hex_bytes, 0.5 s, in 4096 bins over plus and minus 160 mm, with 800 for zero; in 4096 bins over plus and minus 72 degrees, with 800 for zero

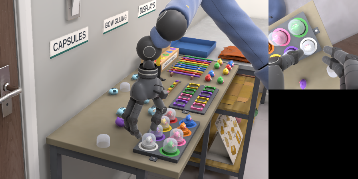R 62 588 1132, 1 100 -1, -80 0 -60, 51, tips 0 -38 177, 15 36 178, -15 36 178. Base. Camera 1452, 2 37 93, 100 -5 0

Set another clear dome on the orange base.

3E9B8A8537F97FA800A95800800800800800800800800800800800800
